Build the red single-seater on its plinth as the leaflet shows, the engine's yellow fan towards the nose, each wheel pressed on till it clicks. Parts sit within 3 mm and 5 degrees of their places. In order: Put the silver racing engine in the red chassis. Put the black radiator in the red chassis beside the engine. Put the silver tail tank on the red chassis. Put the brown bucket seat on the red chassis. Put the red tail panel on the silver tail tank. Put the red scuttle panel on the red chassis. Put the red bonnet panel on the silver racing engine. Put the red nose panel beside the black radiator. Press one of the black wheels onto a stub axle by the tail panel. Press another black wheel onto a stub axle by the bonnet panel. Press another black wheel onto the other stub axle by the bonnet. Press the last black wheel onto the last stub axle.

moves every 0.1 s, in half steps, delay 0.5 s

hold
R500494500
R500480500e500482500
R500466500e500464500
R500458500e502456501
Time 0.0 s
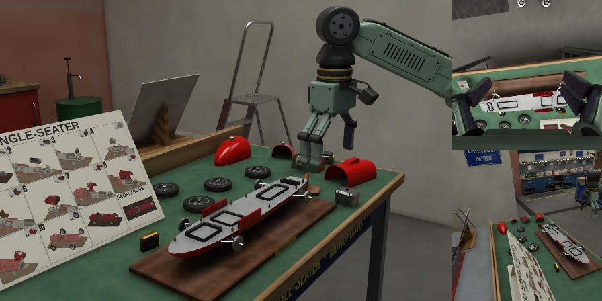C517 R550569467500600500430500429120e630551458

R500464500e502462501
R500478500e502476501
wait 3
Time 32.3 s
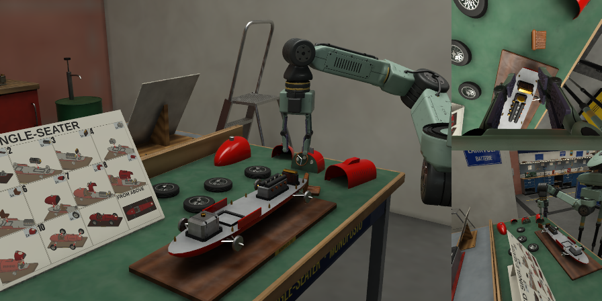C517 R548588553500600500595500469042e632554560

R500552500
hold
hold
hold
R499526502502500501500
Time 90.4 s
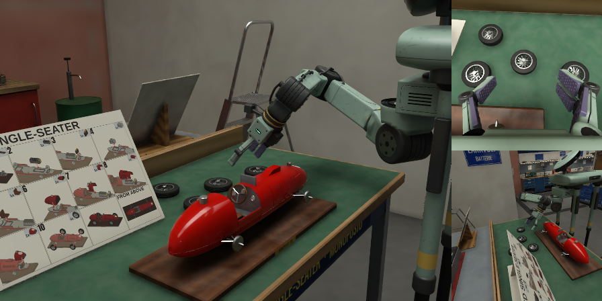C517 R511601566448578535555499584108e580559627

R478518519502466516500
R477516521501466517500
R478516519499466516500
R487510513498478511500
R495504504500492504500
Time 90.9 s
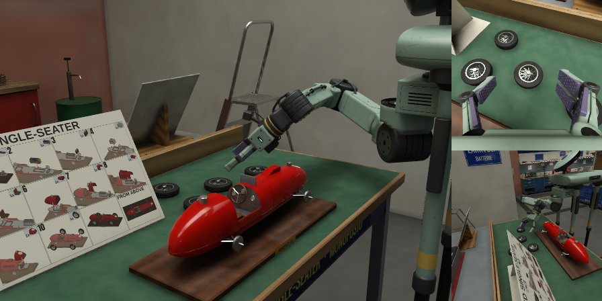C517 R504606572427567516521500598108e601575638

hold
hold
R486530500498500499500
R475554498
R478558498498500499500
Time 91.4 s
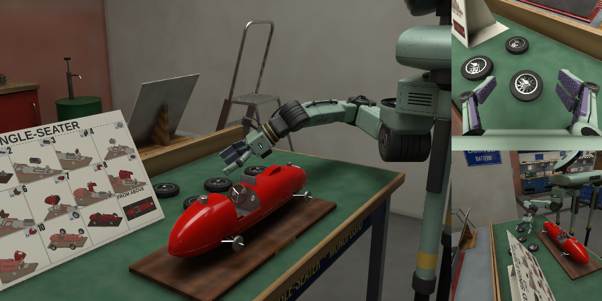C517 R499610576418558497496500600108e614586640

R489542498
R497522501
hold
hold
hold
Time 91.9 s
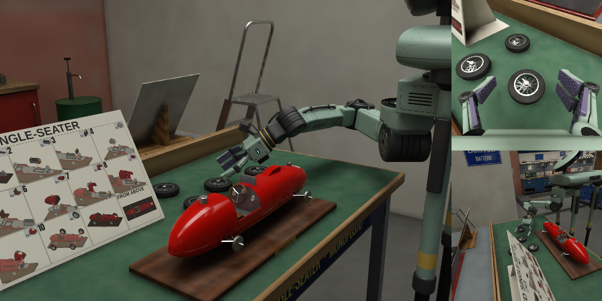C517 R496615576418557496495500600108e612590640

R500500500500500500464
hold
hold
hold
hold
hold
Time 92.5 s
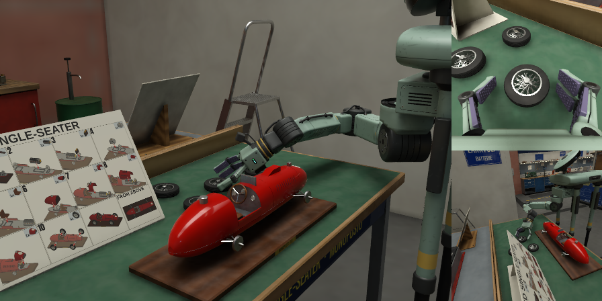C517 R495621576418558496495500600107e611594639

hold
hold
hold
hold
R492468483497504491500
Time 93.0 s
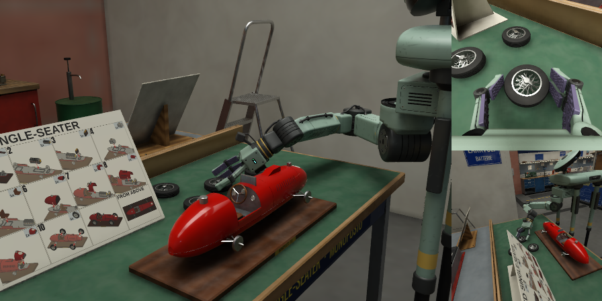C517 R495621576418557496495500600084e611594639

R487440465492508478500
R481440448490512472500
R481456440488512471500
R480468439486512470500
R479468437485512469500
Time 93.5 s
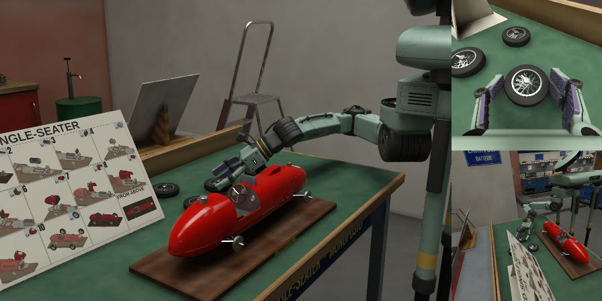C517 R494619575420559496496502600084e609591639

R479468437485510469500
R479468437483510470500
R480472435482508469500
R479474432481508471500
R478480434481508471500e435488449
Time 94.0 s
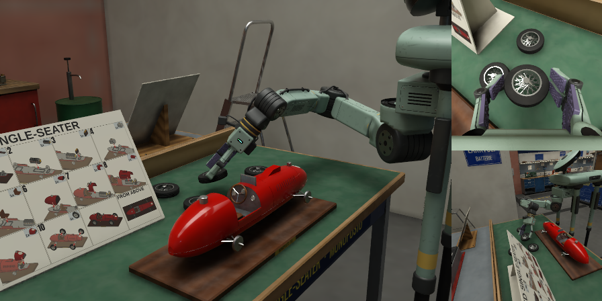C517 R490608561437577496508512599084e587576634

R478484434478506472500e440496449
R478492434477506473500e444504450
R479496432477506473500e445510448
R479502432477504473500e450520451
R477506428474502474500e451528450
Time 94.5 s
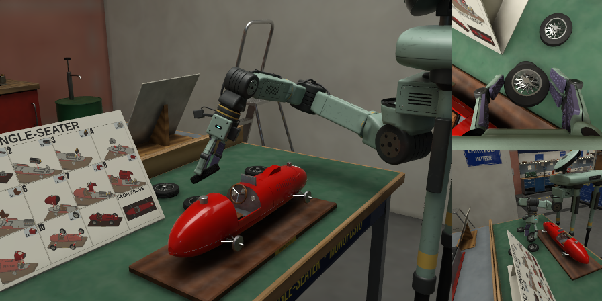C517 R483600542463592485523525594084e562567618

R476514430473502475500e458536454
R477518428472502477500e459540452
R477524428472502477500e464544453
R477528425469500478500e466548452
R477528425468498479500
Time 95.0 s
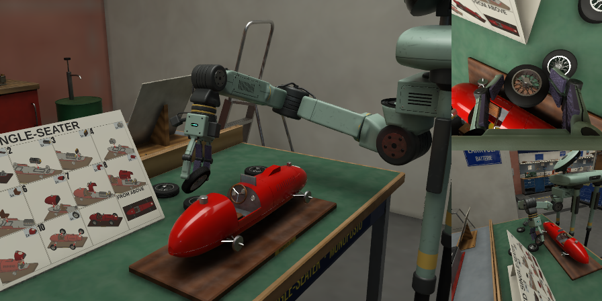C517 R478599525485593468534536587084e550570607

R477528425470498481500
R475528424470498481500
R477526428470498483500
R486518455479498491500
R495506485
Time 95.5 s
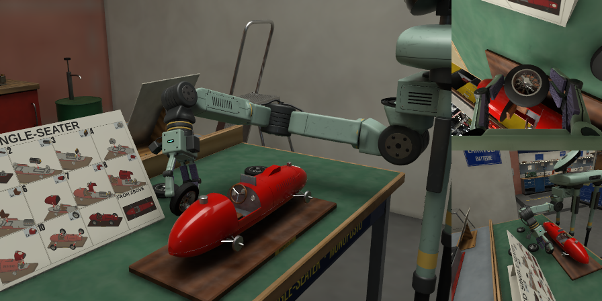C517 R471606504506581441544550574084e537583590

hold
hold
R507498497501498498500
R513494491501496498500e498492499
R516494486e499492502
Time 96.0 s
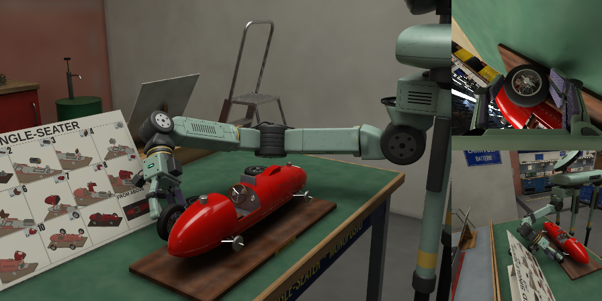C517 R467611489517566427549559564084e532593578

R515498488
R514500490
R514498490
R511498490
R510498492
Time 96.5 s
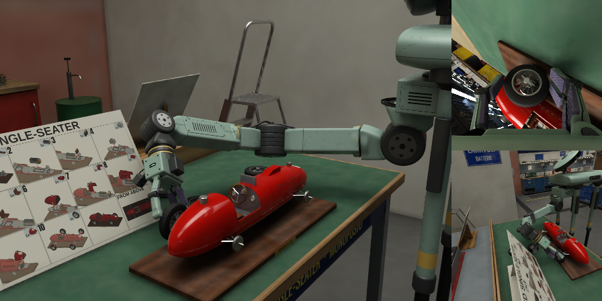C517 R469611488518566427549558565084e532592578

R510498492
hold
hold
R503496495
R499496497
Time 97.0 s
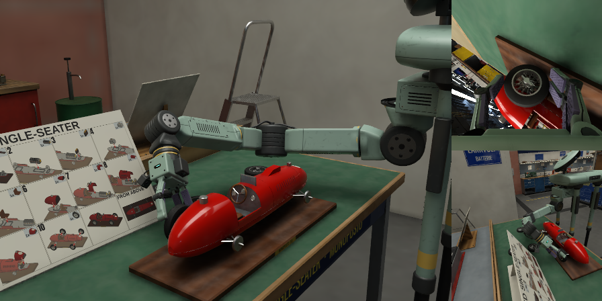C517 R471611487517567427549558565084e533593580

R494496501
R492496505
hold
hold
R492496502502498501519
hold
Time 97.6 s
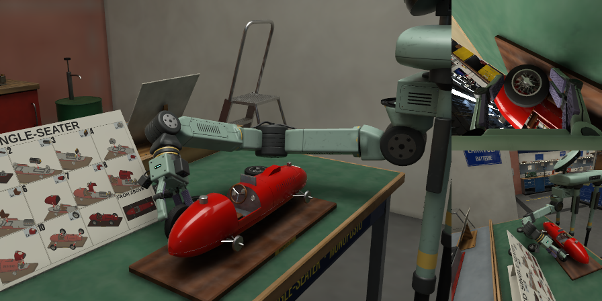C517 R471611486517566427549558565084e533593580

R493496503
R499500502502500501500
hold
hold
hold
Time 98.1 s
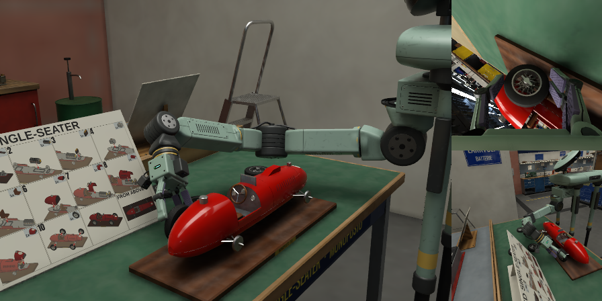C517 R471611487518566427549558565087e533593579

hold
R504490527512508508505
R507480552523516512500e522458559
R509472563528518516500
R510474561529518514500
R509472560530518517500
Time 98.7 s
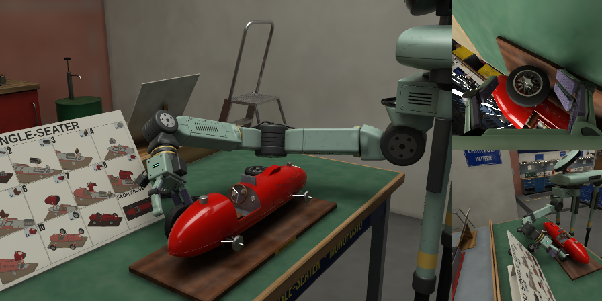C517 R470610487518566427549558565103e533593579

R509474563530518517500
R508476562530516517500e526436533
R505478563532514516500
R503482562531514518500
R502488560530514517500
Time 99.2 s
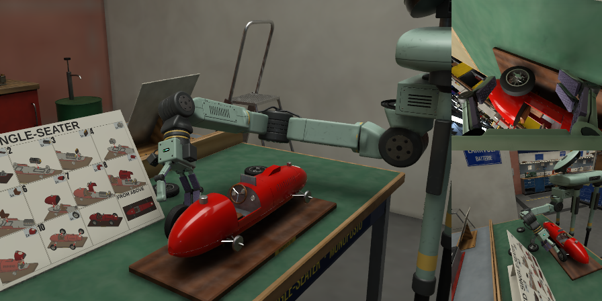C517 R472606499502580440552551569108e537583591

R497490560531512518500
R495494559531512518500
R492498561531512518500e523454508
R487502561531510518500e521456504
R484506559533510519500e514474504
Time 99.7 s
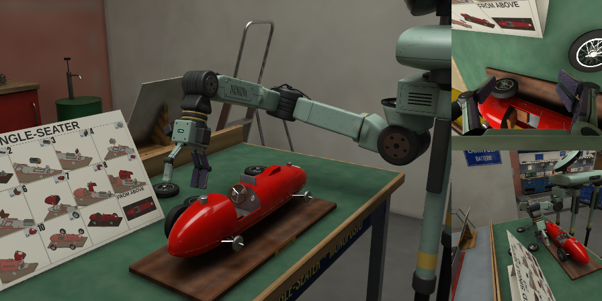C517 R474600515481592466555539574108e545568600

R483512556533508519500e502500504
R480516556531508518500e502504504
R478518557530508519500e503498502
R475522558532506521500e498512503
R472524558535506520500e493518503
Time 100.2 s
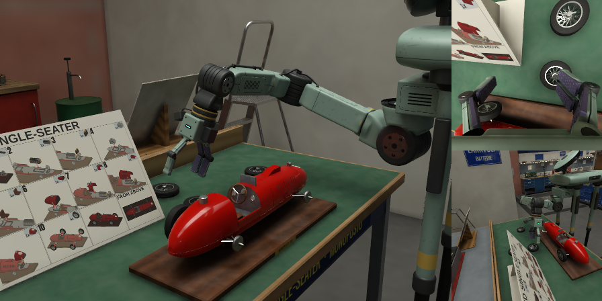C517 R472599532463593495558527577108e551557603

R472526555533504519500
R473524554532502521500
R473524556532502521500
R475524550530502519500
R484516532520502513500
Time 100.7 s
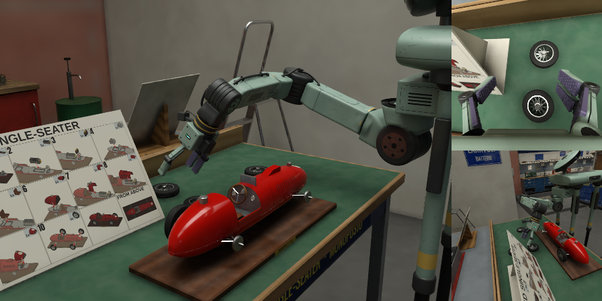C517 R466604549446580527559513579108e552559605

hold
hold
hold
R490530508
R483554515501500498500
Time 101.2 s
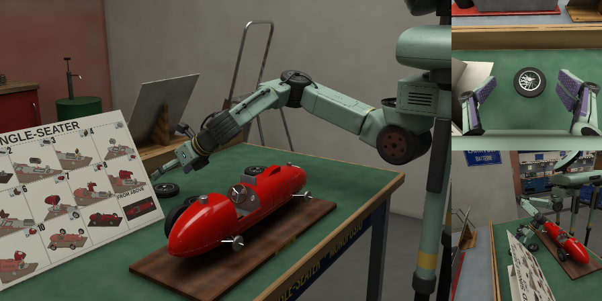C517 R459610562436560547560501580108e552559605

R487556513e491524499
R494540506e496514500
R497520501
R499508502
hold
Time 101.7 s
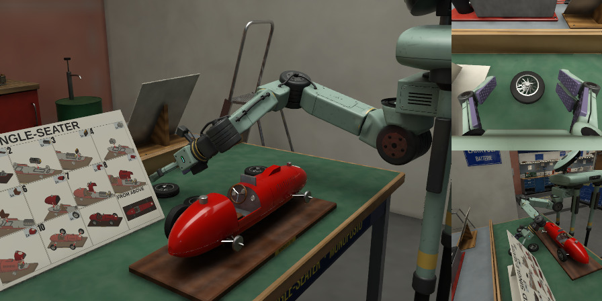C517 R457614564435557550561500580108e550562605

hold
R500500500498500499464
hold
R500500500500500500500
hold
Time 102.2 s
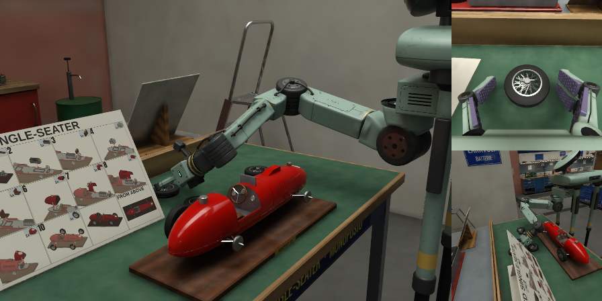C517 R456621566435557550561500580108e549565605

hold
hold
hold
hold
hold
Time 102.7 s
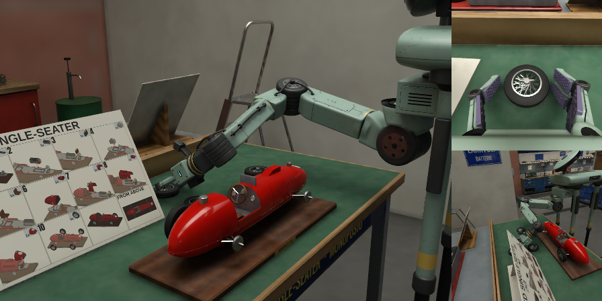C517 R456621566435558549561500580091e550565605

hold
R515474503491500492500
R531452503482500484500
R543454506477498480500
R546476506475498477500
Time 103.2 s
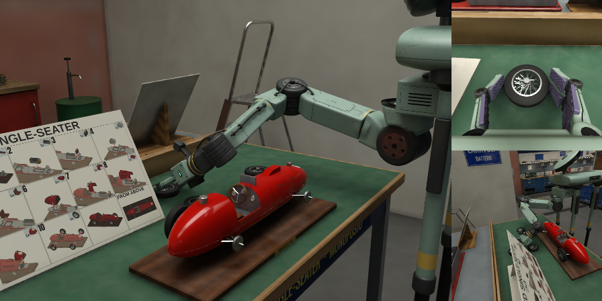C517 R456621566435558550561500580084e550565605

R548486507473498475500
R546490506473498475500
R547492504471498474500e533504531
R546492503471498474500
R546492499473496475500
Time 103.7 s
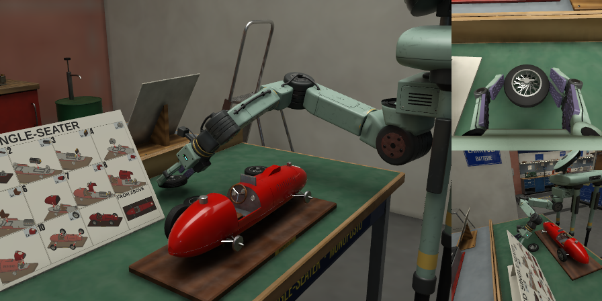C517 R464613567444573539560504580084e557561612

R545494496473496475500
R548494493471496474500
R545496489471494474500
R545498486473494475500e512524515
R542498482473494475500e506520509
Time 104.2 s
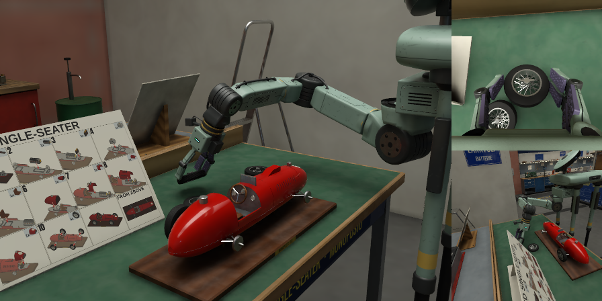C517 R476611567461591516559511580084e565563619

R541498481474494474500e503524507
R542500479474492474500e500528504
R541500477473492475500e498534506
R540498475473492475500e498532503
R539500473473490475500e494534501
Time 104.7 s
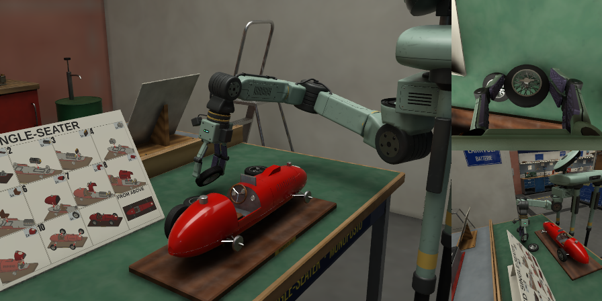C517 R487610565480598493559517579084e569568623

R538504470473490475500e491540499
R539502468473490475500e494536498
R538504470473490475500e492540497
R536502471475490477500e492538497
R534500469476490478500
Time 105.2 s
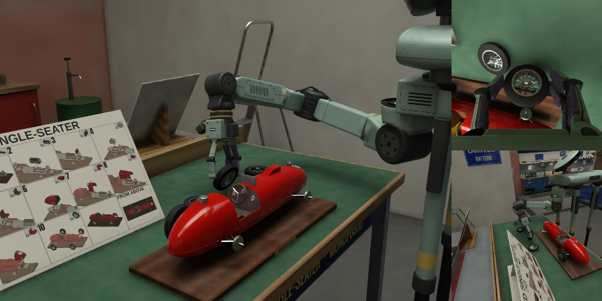C517 R498610559504595469558523578084e569576625

R523502479485494486500
hold
hold
hold
R508502495498500499500
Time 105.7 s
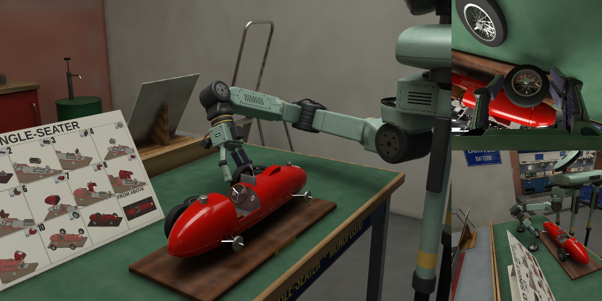C517 R509611550529580447556530577084e567588624

R516504489498502499500
R518502488
R514500490
R513500491
R513500491
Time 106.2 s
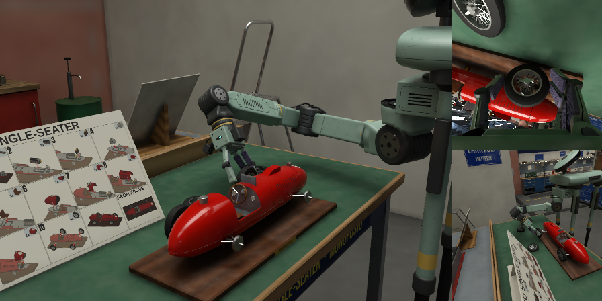C517 R511611548531578445556531577084e567590624

R514500490e503496502
R511500490e502496501
R510500492e502496501
R511500490
R511500490
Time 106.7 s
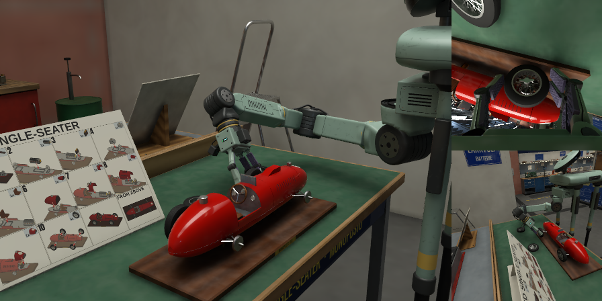C517 R514611546531577445557531576084e568591625

R511500490
hold
hold
hold
R504500493
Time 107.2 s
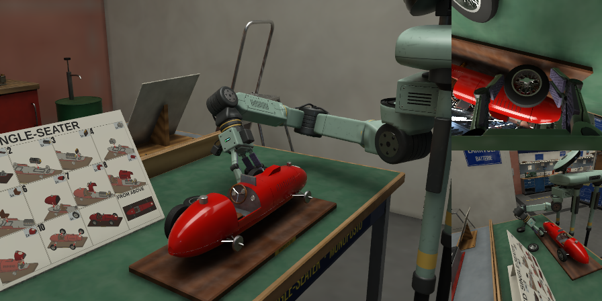C517 R516611545530578445557531576084e570590626

R499500497
R496500500
R492500502
hold
hold
R492500502502500501519
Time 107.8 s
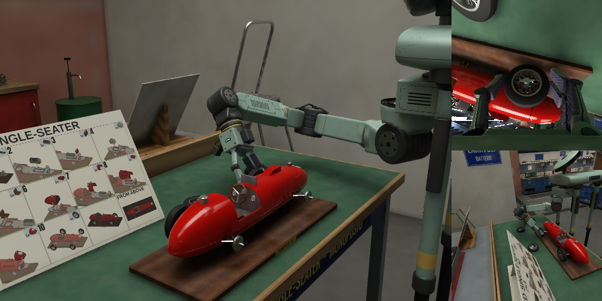C517 R516611545531578445557531576084e570590626

hold
hold
hold
hold
hold
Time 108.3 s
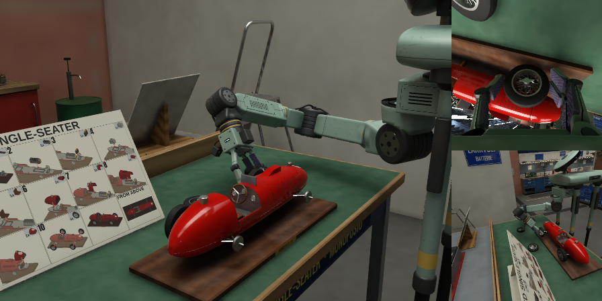C517 R516611545531577444557531576084e569591626

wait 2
R487474535511504509505
R473446568521508519500e520438513
R468432584525510523500e523424512
R469436582525510523500e525428509
R466436583525510523500e530416505
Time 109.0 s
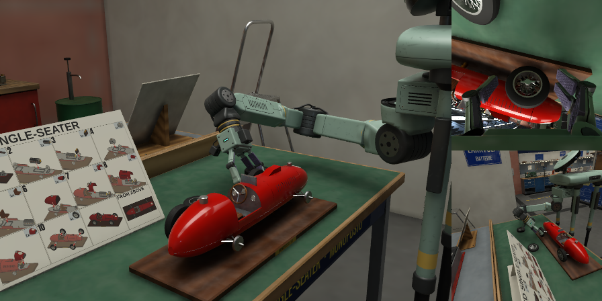C517 R515611545531578445557531576103e569590625

R468440579526508522500e533410500
R482462546517504514500e523440498
R494486517
hold
hold
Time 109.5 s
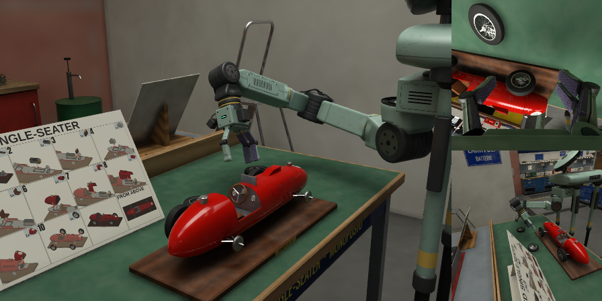C517 R509598561515589457558527577108e573576628

hold
hold
B497500500
B487500500
B474500500
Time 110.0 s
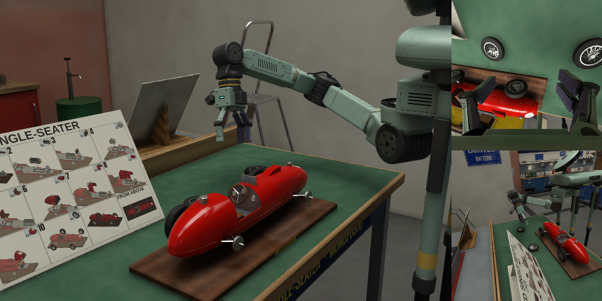C517 R504590572504595468558523578108e578564628

B460500500
B450500501
B442500501
B439500501
B437499500
B440499500
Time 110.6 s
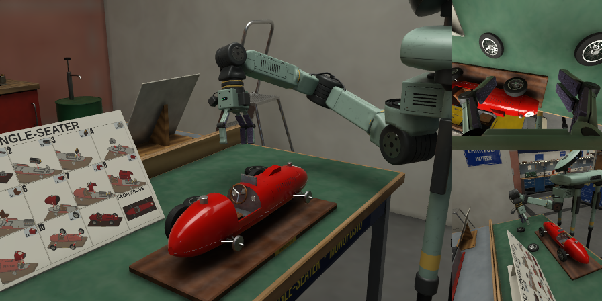C517 R508590569505595468558523578108e582564624

B446500500
B455500501
B466500501
B479500500
hold
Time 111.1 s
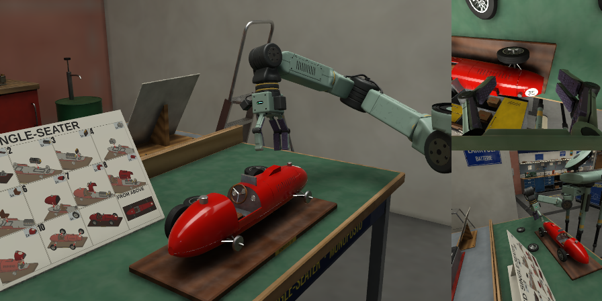C517 R533590550504595468558523578108e606564606

hold
hold
hold
hold
hold
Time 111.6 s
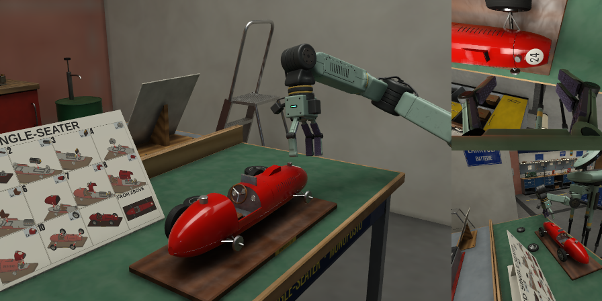C517 R551590536504595469558523578108e624564593

R493486522509502508500
R486474543516506515500
R482490557522508521500
R478516564525508523500e536484511
R477528566527506525500
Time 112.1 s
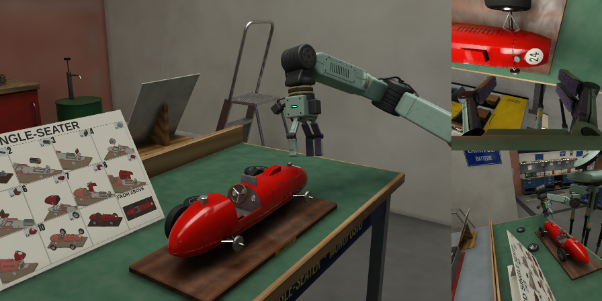C517 R550590537504595468558523578108e623564593

R477528566527506525500
R477528569529506526500
R476528568529506526500
R477528566527506525500e537500512
R478530567527506525500
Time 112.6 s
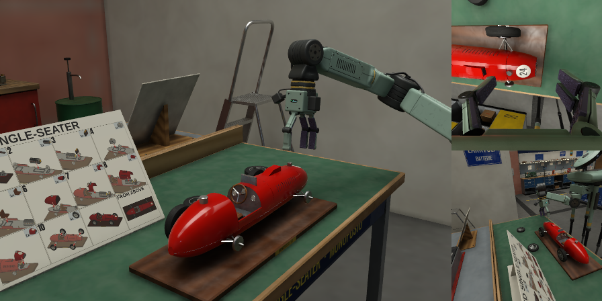C517 R546590550488598486559519579108e631560595

R479526565527504525500
R478528567529504526500
R477528566529504526500
R476528568528504527500
R478528567526504526500e530518509
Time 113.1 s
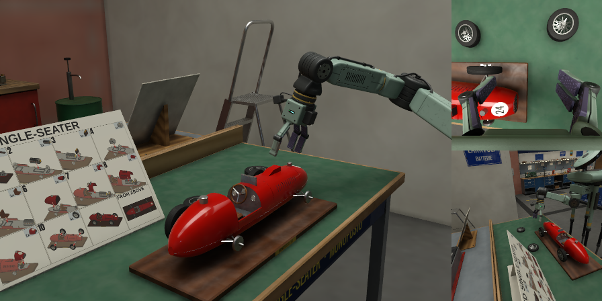C517 R540597566468594509559513580108e639561598

R479528565527502525500e525522509
R479526565529502526500
R479524562527500525500
R487516539516500515500
hold
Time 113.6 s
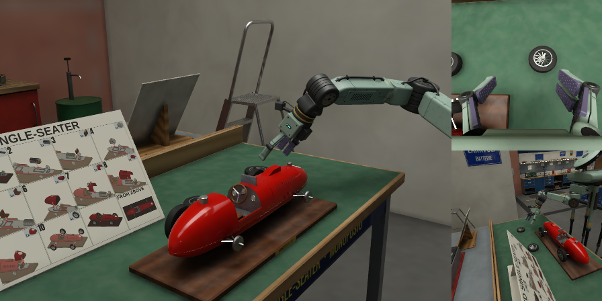C517 R533605586447577535560506580108e648567602

R500500500
hold
hold
R500500500502500501500
R494514506
